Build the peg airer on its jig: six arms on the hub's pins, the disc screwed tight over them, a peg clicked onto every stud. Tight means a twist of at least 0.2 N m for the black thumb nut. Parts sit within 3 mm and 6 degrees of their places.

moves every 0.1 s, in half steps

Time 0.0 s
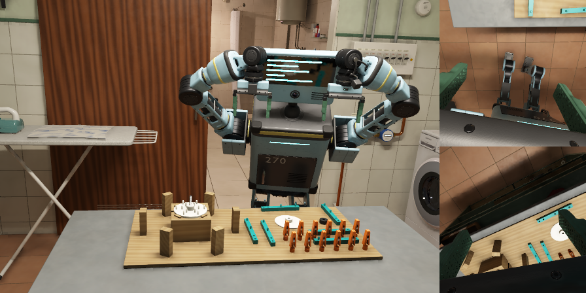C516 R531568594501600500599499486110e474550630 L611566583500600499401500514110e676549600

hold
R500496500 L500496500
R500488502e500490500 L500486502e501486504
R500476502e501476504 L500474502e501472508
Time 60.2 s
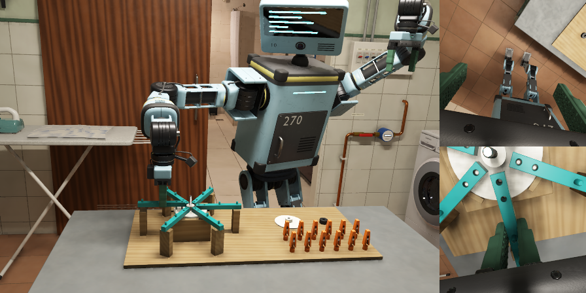C516 R460621510499600500510500400013e451551585 L659520586501600499411500454110e694503644

R500514500
R500512500
R500510500
R500506500
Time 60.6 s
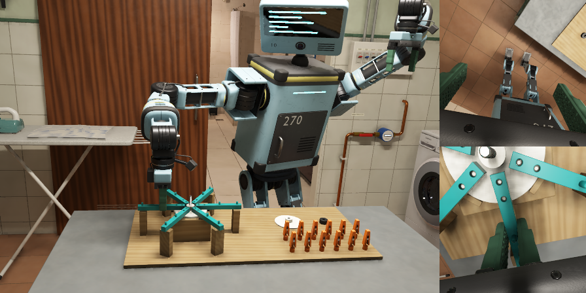C516 R460623510499600500510500400013e452551584 L659520586501600499411500454110e694503644

hold
hold
R500500500500500500515
hold
hold
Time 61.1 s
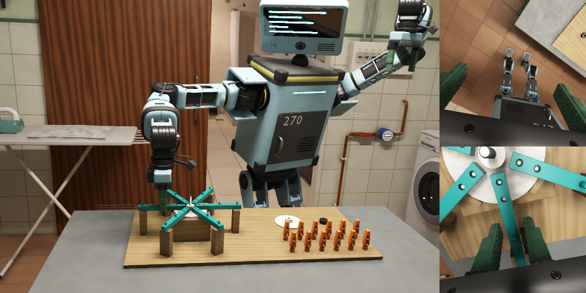C516 R460623510499600500510500400028e452551584 L659520586501600499411500454110e694503644

hold
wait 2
R509484504
R522464506500498500500
R544446511500494500500
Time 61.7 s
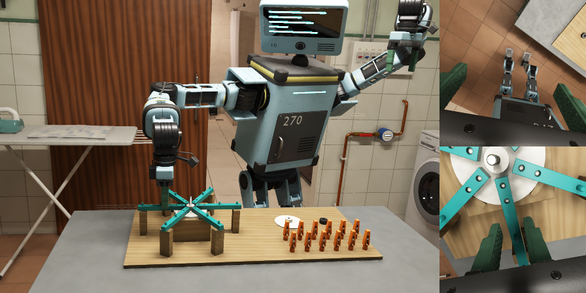C516 R462620510499600500510500401028e451551585 L659520586501600499411500454110e694503644

R564438515500492500500
R584446518500490500500
R597460521500488500512
R604480523502486499500
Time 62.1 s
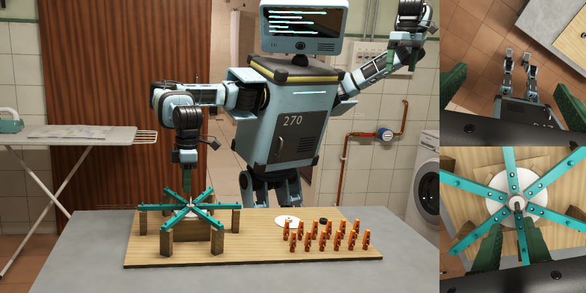C516 R479608514499600500518500402032e451550586 L659520586501600499411500454110e694503644

R604496525502486499500
R604514525500488500500
R604524523500488500500
R606530525501486498500
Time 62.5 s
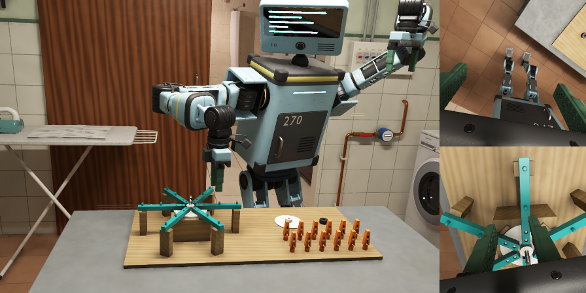C516 R502610519499600500527500404040e455552579 L659520586501600499411500454110e694503644

R606534525501486498500
R604536525500488500500e536512451
R604536523500488500500e545514446
R603532521499488498500
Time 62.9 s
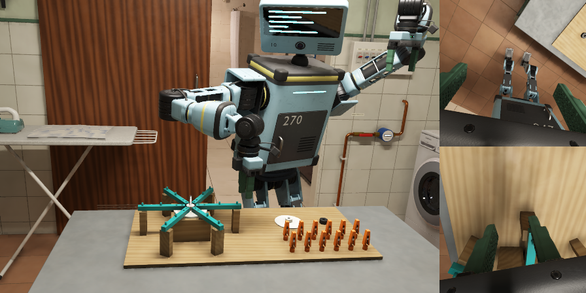C516 R525617524499600500537500407040e463555568 L659519586501600499411500454110e694502644

R605540527502486499500
R604536523500486500500
R601538522499488498500
R591540521499490498500
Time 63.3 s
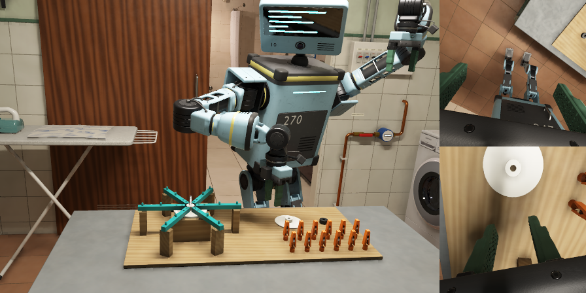C516 R548626529500600500546501411040e477562556 L659520586501600499411500454110e694502644

R573540517500492500500
R551534513500494500500e544516478
R531528508499496498500e525508487
R513514503
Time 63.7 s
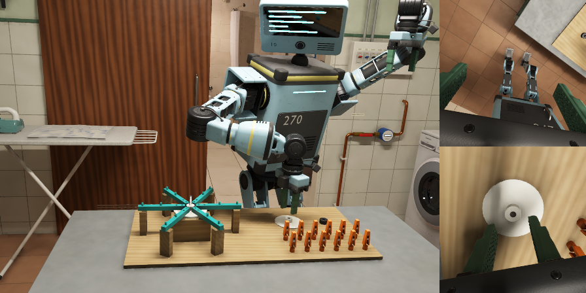C516 R560633532500600500550500413040e486566551 L659520586501600499411500454110e694502644

R502506501
hold
R500500500
R500504500
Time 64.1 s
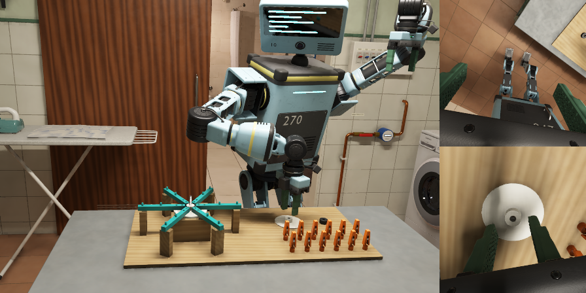C516 R560634532500600500550500413040e487567551 L659520586501600499411500454110e694502644

R500514500
R500526500
R502532499
R502530499
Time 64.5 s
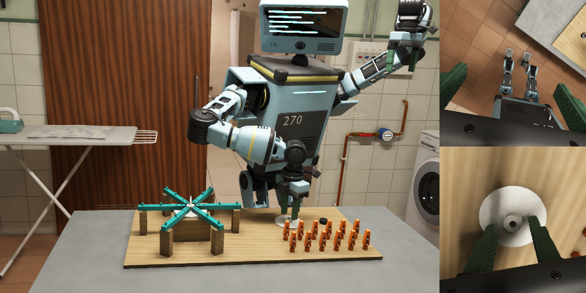C516 R560639532500600500550500413040e487569551 L659520586501600499411500454110e694502644

R500522500
R500514500
R500506500
hold
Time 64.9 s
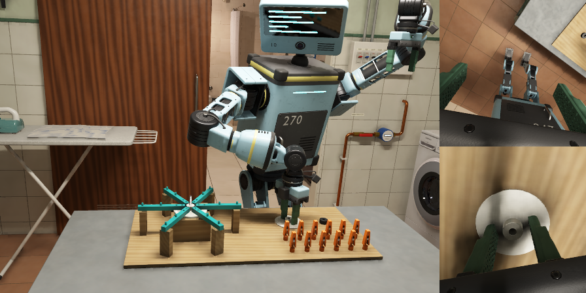C516 R561642532500600500550500413040e488570551 L659520586501600499411500454110e694502644

R500500500500498500460
hold
R500500500500500500500
hold
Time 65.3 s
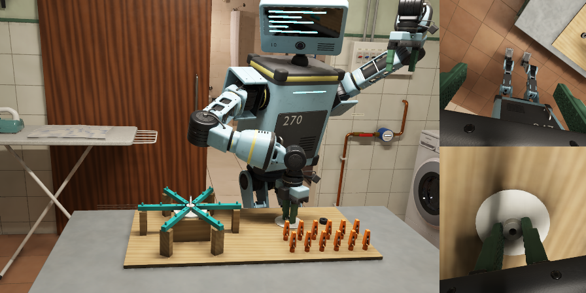C516 R561642532500600500551500414023e488570551 L659520586501600499411500454110e694502644

hold
hold
R498482499
R491462498
R478438494500496500500
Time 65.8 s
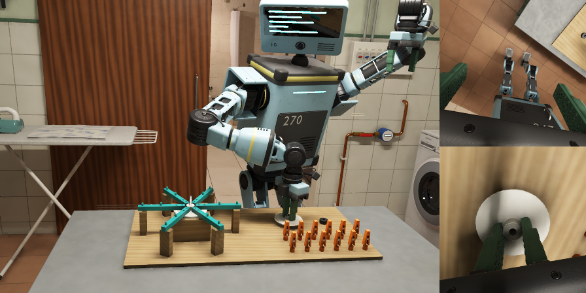C516 R560638532500600500550500414022e487568551 L659520586501600499411500454110e694502644

R461422492500494500500
R440418485500492500500
R422430480501488502500
R406446476501484502500
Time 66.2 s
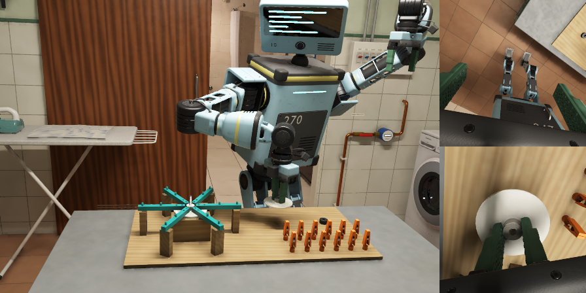C516 R548622529500600500556500417022e476561557 L659520586500600499411500454110e694502644

R399458474501484502500
R395464473500484500500
R395466473500484500500
R397470472501484502500
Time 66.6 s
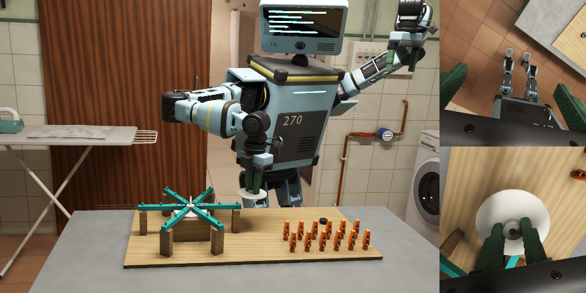C516 R525614524500600500566500425022e462555569 L659520586500600499411500454110e694502644

R397472472501484502500
R397478472500484500500
R395486473500484500500
R399492472501486502500
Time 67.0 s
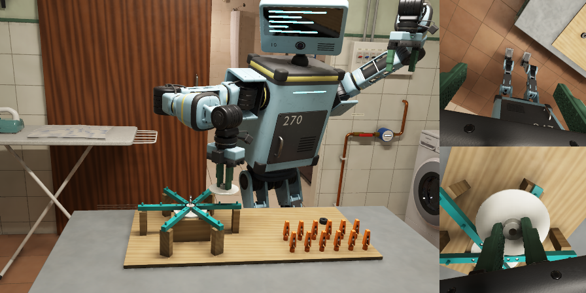C516 R502609518500600500575500433022e455552578 L659520586500600499411500454110e694502644

R401498473501486502500
R415504478500486500500
R433506481498490501500
R453506488499494502500
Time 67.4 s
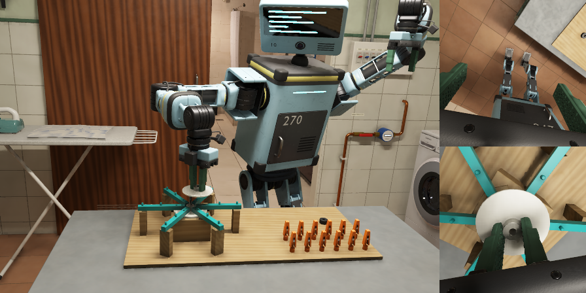C516 R484609513500600500580500441022e452551583 L659520586501600499411500454110e694502644

R473508493501496502500
R489506497500498500500
hold
R500500500
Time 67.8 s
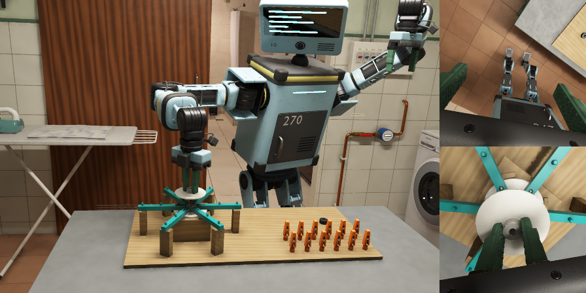C516 R480610512500600500582500442022e452550583 L659520586501600499411500454110e694502644

hold
hold
R502504499
R502506499
R502510499
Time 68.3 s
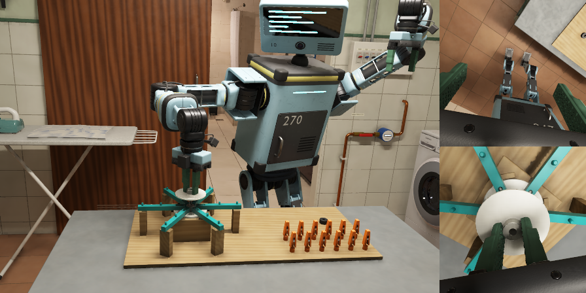C516 R480611512500600500582500442022e452551583 L659520586501600499411500454110e694502644

R500512500
R500514500
R500516500
R500520500
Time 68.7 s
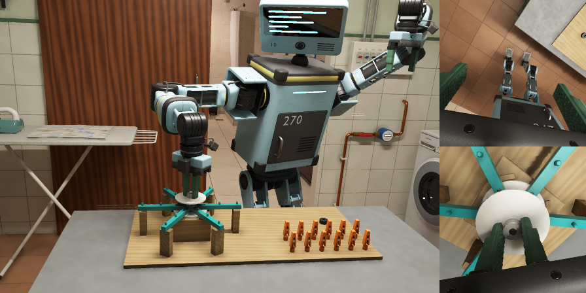C516 R480614512500600500581500442022e452551583 L659520586501600499411500454110e694502644

R500520500
R502520499
R500518500
R500514500
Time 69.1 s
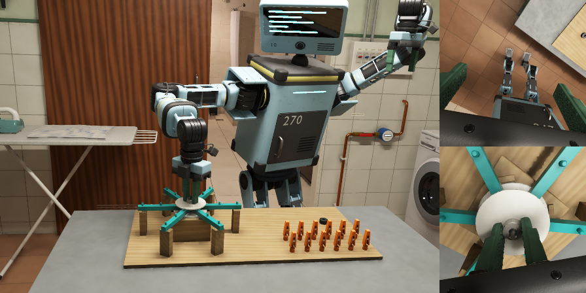C516 R480619512500600500582500442022e453551583 L659520586501600499411500454110e694502644

R500508500
hold
R500500500
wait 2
R500500500500500500518
hold
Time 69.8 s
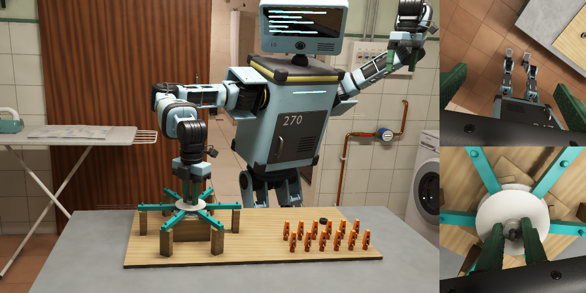C516 R480619512500600500582500442022e453551582 L659520586501600499411500454110e694502644

hold
hold
hold
hold
R502482501
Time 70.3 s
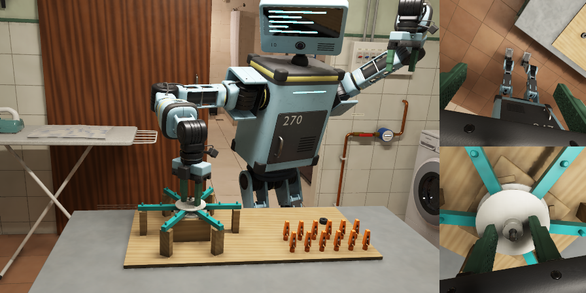C516 R480619512500600500582500442040e453551583 L659520586501600499411500454110e694502644

R509464502500498500500
R526452505500496500500
R546450510500494500500
R570458514500492500500
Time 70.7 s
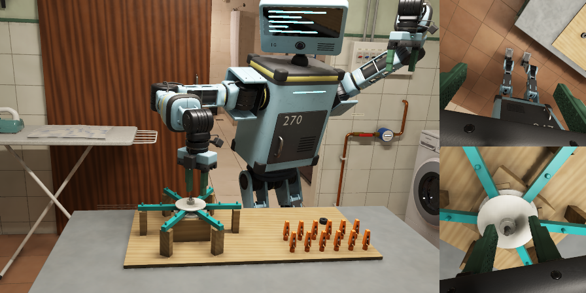C516 R486610513500600500583500444040e453551582 L659520586501600499411500454110e694502644

R590474519500490500500
R601490520500488500500
R605504521502488499500
R605516521502488499500e533510454
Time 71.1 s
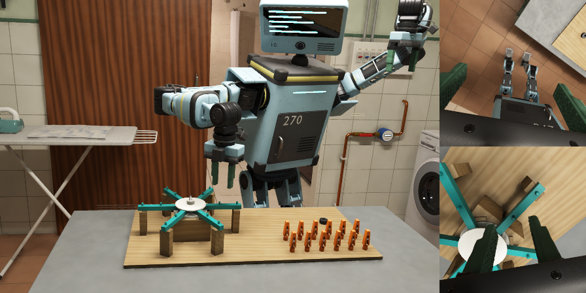C516 R510608518500600500588500452040e459553573 L659520586501600499411500454110e694502644

R608524522500488500500e537510453
R605526519500488500500e544512449
R604536523502488499500
R605534521499488498500
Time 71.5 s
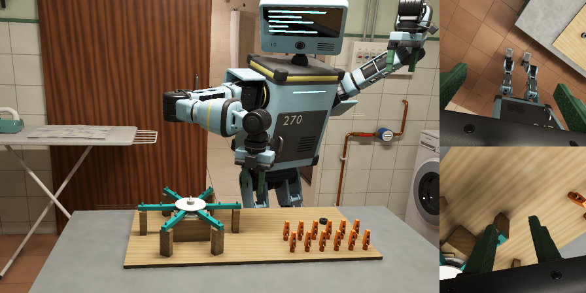C516 R530613521499600500591501459040e467556564 L659520586501600499411500454110e694502644

R605534521499488498500
R605536521500490500500
R603536521500490500500
R603534521500488500500e579520455
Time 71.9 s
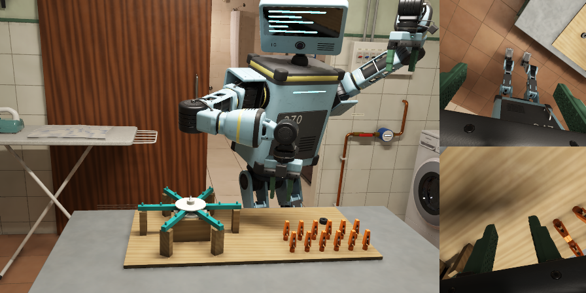C516 R553621526499600500594501467040e482562553 L659520586501600499411500454110e694502644

R605536521500488500500e584520458
R607534520499488498500e589524463
R603536521499488498500
R595532520499488498500
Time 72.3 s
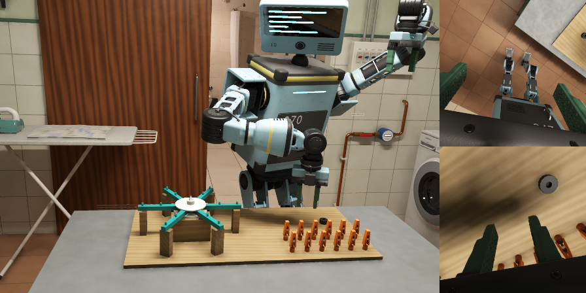C516 R576629530500600500597500476040e501567545 L659520586501600499411500454110e694502644

R579532518500490500500
R555528512500494500500
R535522507
R515512502499498498500
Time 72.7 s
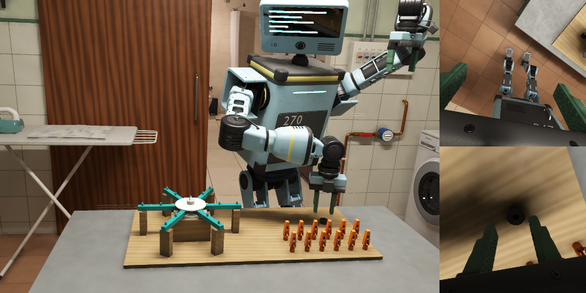C516 R589635533499600501598501481040e514571543 L659520586501600499411500454110e694502644

hold
hold
hold
R500514500
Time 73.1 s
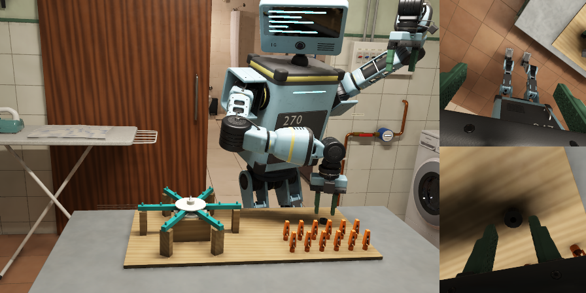C516 R590635533500600500598500482040e514571543 L659520586501600499411500454110e694502644

R500528500
R500532500
R502528499
R500522500
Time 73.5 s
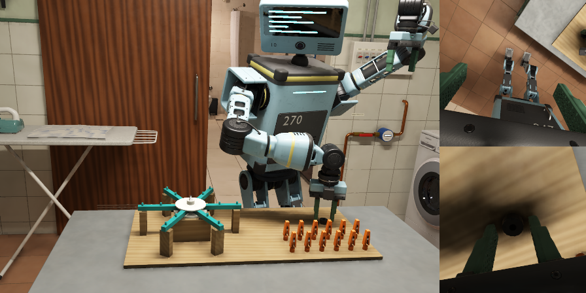C516 R590641533500600500598500482040e515574543 L659520586501600499411500454110e694502644

R500514500
hold
hold
R500500500500500500460
